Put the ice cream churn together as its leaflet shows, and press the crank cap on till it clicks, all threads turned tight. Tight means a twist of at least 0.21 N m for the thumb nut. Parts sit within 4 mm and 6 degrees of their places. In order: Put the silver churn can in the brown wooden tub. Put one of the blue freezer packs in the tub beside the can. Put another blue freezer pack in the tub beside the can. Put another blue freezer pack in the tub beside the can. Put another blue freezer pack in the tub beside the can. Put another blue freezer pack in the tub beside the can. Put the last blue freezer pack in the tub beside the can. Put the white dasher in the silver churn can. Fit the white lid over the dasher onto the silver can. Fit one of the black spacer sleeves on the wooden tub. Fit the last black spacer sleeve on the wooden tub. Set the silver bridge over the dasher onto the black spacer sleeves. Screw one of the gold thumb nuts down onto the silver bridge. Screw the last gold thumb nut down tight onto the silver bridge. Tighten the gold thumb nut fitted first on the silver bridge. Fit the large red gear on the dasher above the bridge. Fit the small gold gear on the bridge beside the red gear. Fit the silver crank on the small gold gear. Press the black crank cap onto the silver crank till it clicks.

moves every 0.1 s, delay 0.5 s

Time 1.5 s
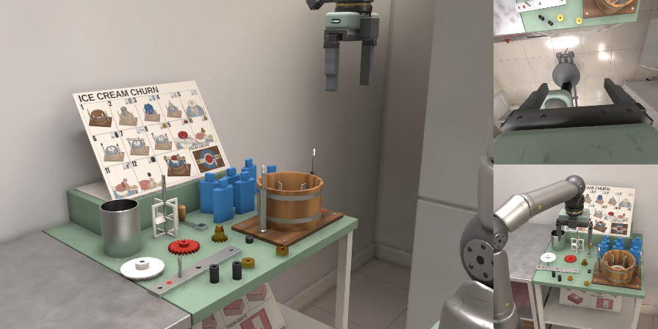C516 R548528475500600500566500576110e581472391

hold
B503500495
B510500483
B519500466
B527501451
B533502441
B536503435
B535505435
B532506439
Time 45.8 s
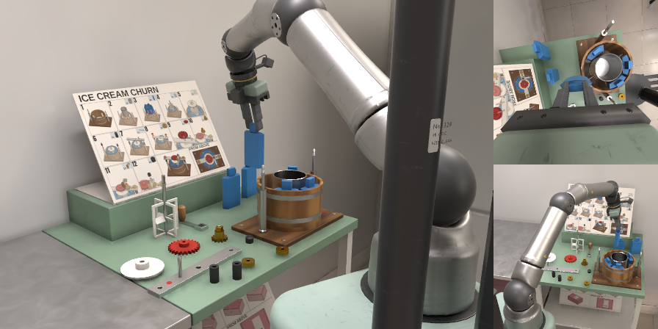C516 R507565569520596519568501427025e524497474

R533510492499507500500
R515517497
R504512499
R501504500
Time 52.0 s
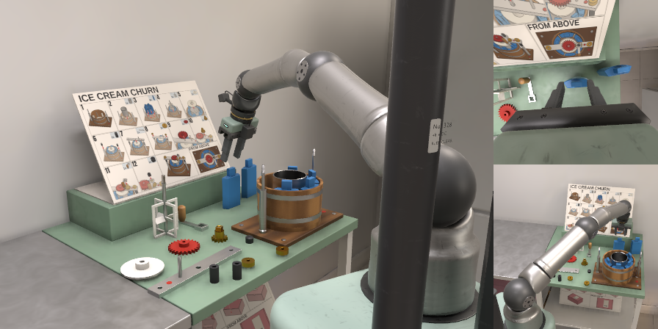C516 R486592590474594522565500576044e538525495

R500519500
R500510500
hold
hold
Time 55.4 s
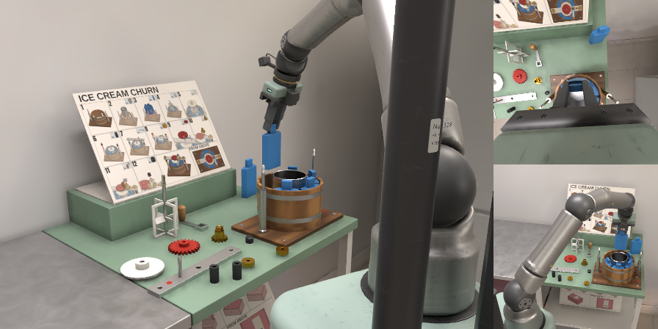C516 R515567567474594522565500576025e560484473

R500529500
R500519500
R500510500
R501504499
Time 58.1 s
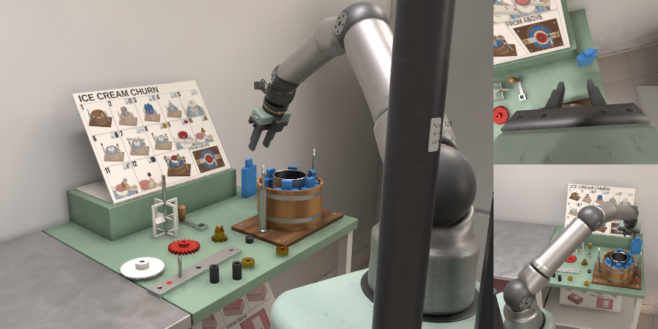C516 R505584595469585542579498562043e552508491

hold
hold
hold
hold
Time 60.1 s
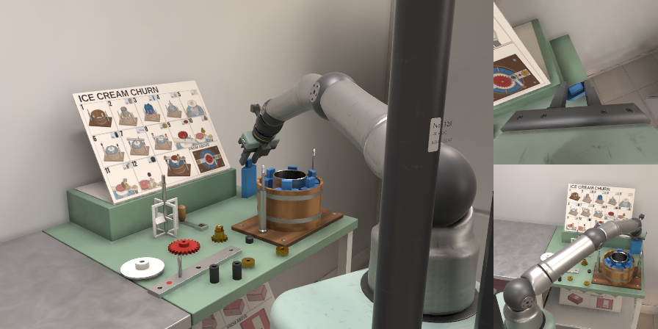C516 R499602615466577555585500552028e545535500

R500463498
R500456495500498500500
R502455485500493500500
R504460474500487500500
R506465465500482500500
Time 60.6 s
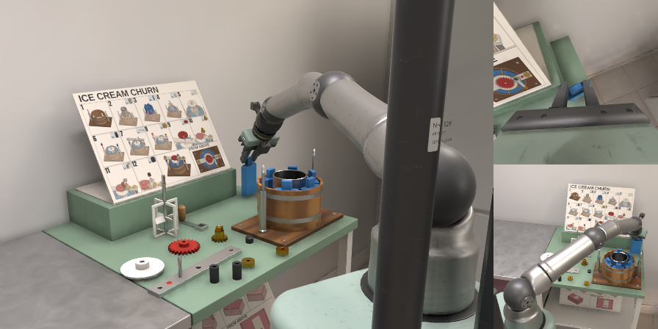C516 R499597616466576555585500552028e545533499

R506470458499479500500
R506475453499477500500
R506479451500476500500
R506482450500475500500
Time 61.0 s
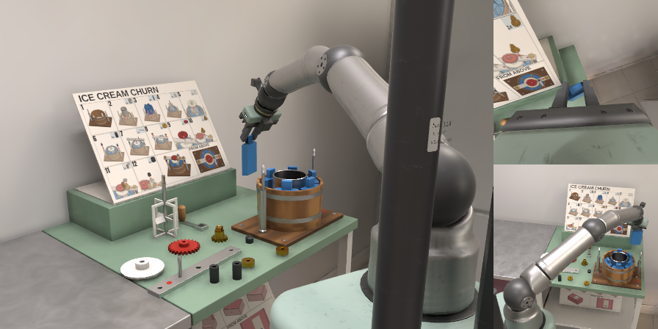C516 R499580611462576553581500558028e548521496

R507484449499475500500
R508488448499476501500
R509491447499478501500
R509496448500481500500
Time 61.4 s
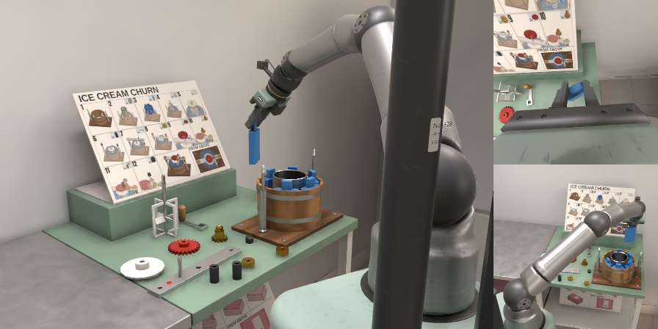C516 R502568592448577538559500581028e564503489

R508501452500485500500
R507507465499491500500
R505511480
R501509491
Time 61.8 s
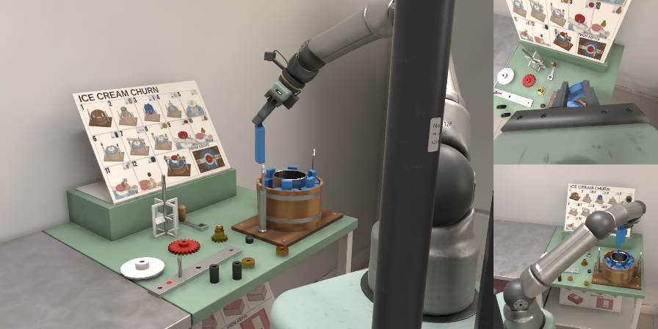C516 R506561570438577518527500596028e579494481

R500503497
hold
hold
hold
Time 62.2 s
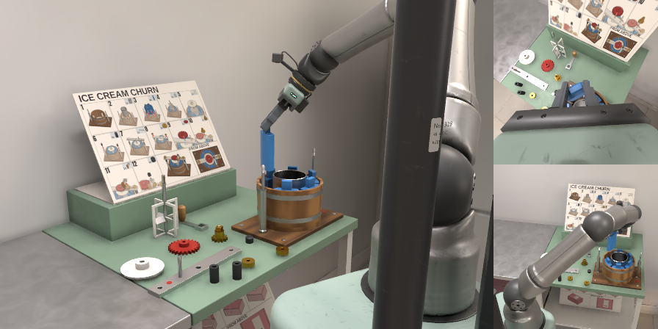C516 R510563552436577506509500600028e588488474

R500510500500500501500
R501521500
R501531500500500501500
R500536500
R500540500
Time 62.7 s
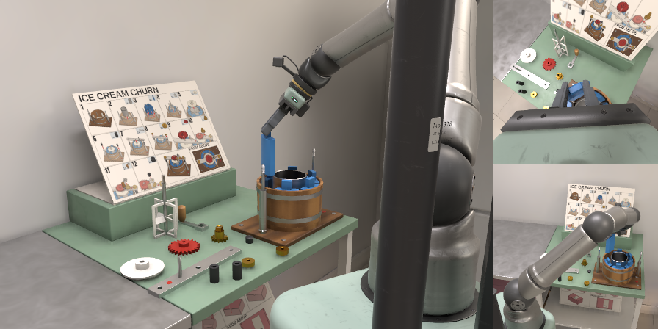C516 R510564551436577506509500600028e589488473

R500540500
R500536499
R500530499
R501520500
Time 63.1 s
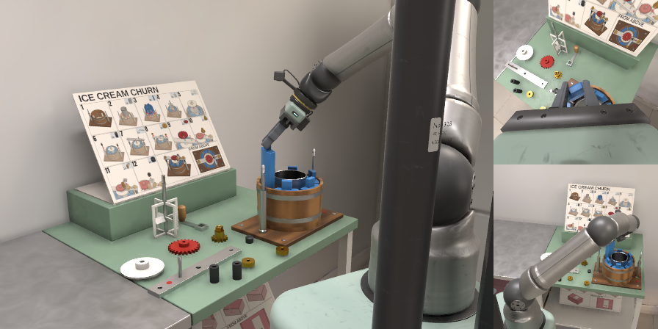C516 R510577551435576506509500600028e591494477

R501511500
hold
R500501500
hold
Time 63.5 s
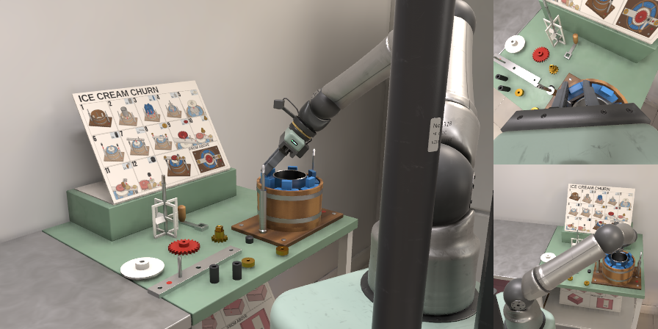C516 R510592550435576505509500600028e592501482

hold
R500501500500500500510
R500501500500500500508
hold
hold
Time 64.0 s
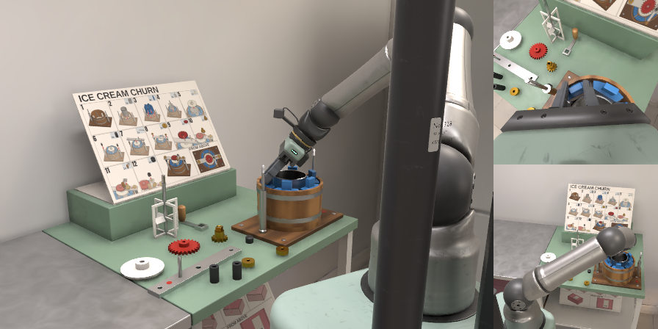C516 R510596551435576505509500600028e592504484

hold
hold
R500493500
R500482500
R492474499500501498500
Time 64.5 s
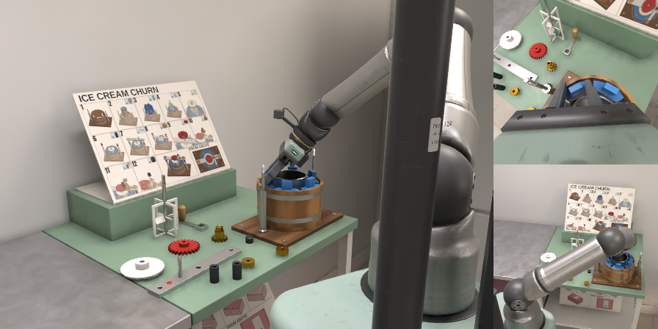C516 R510596550435576505509500600036e593504484

R478470497499502495500
R464473494497502492500
R457481492496503488500
R454488492495504484497
R452490492495505482500
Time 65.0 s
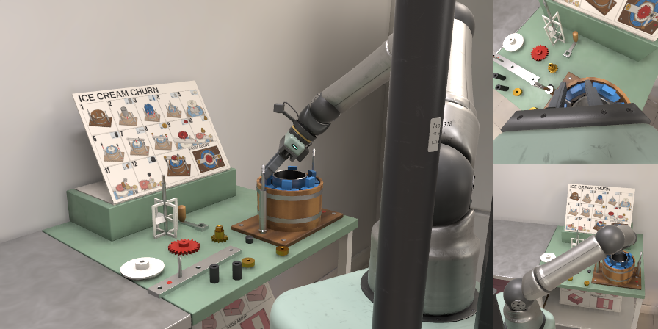C516 R510591550436576506509500600036e592502483

R452493492496506481500
R453494491496506481500
R453497491497506481496
R452499492497506482500
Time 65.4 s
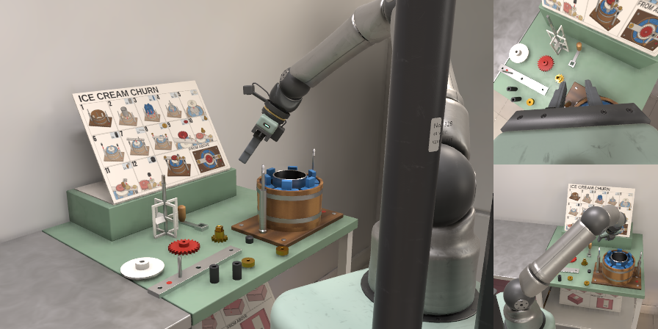C516 R494581547448585504513503599036e575491479

R452502492497505484500
R453506492498504486500
R460510493499503490500
R473514495
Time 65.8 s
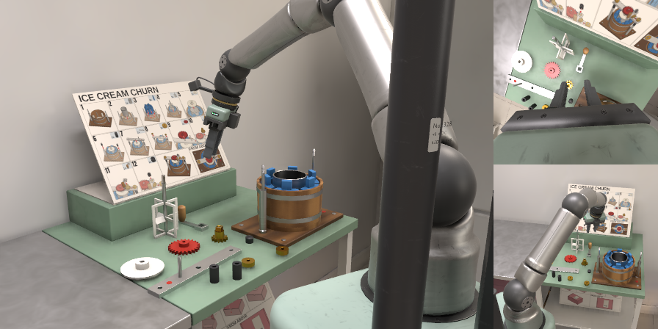C516 R473578543474597502523504597028e546489477

R487513498500500499500
R495506500
hold
hold
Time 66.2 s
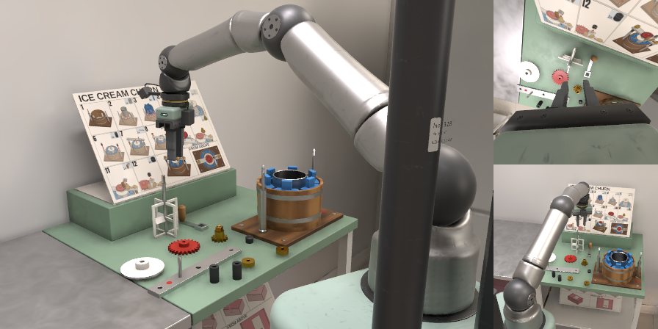C516 R450580539499600500531501595029e515508476

hold
hold
R500511501
R500522501
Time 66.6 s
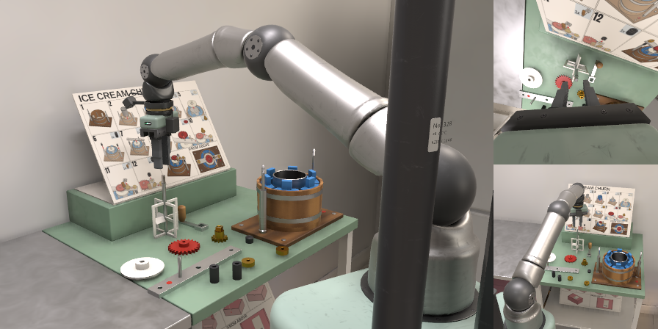C516 R447583538500600499531500595029e512512476

R500530500
R500531500
R500527500
R500520500
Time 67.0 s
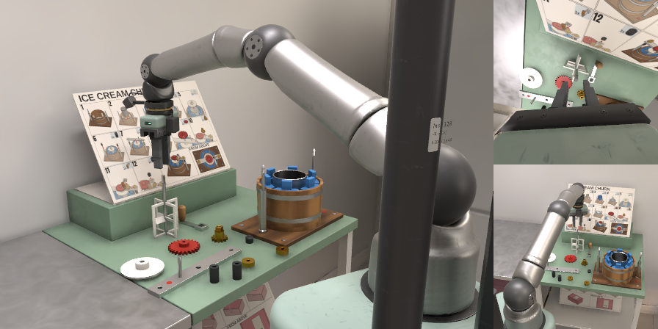C516 R447583538500600500531500595029e512512476

R500510500
R500503500
hold
R500499500501500500471
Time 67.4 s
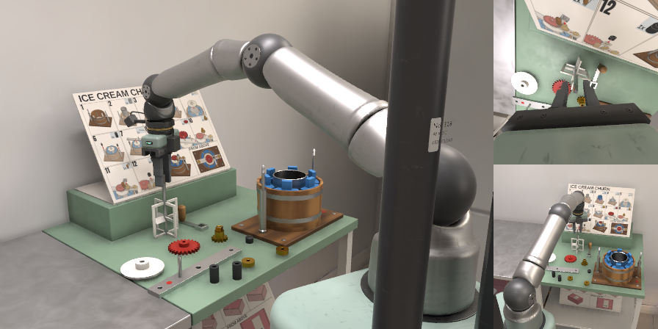C516 R447598538500600499531501595029e511517478

hold
R500500500500500500500
hold
hold
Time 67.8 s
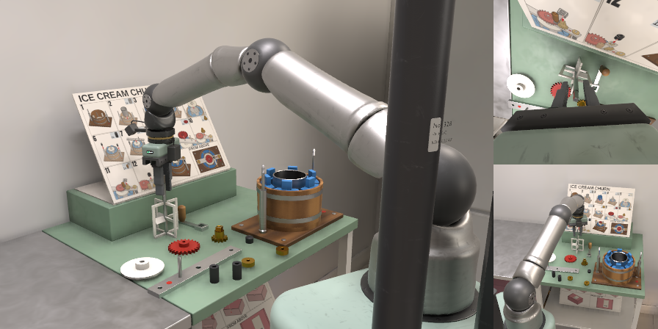C516 R447600538500600500531500595029e510518479

hold
R500489500
R502476500
R508464501
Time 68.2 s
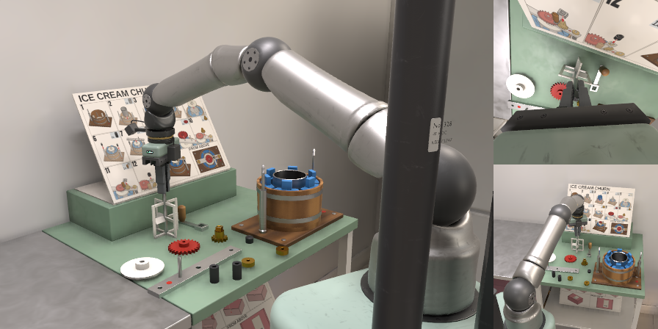C516 R447600538500600500531500595009e510517478

R516458503
R526459505e523474499
R535464507e528473499
R542470508
R544474508
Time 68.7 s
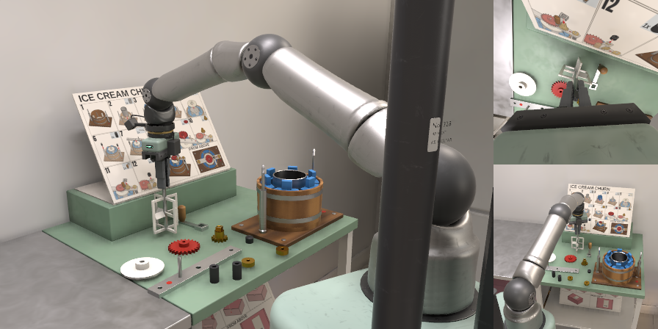C516 R447595538500600500531500595009e511515478

R546477509
R547480510
R548482509
R548484509
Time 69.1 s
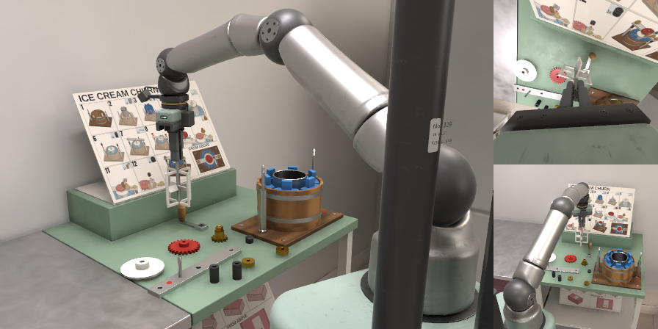C516 R460576541500600500531500595009e524500476

R549486509
R549488510
R550490510
R550493510
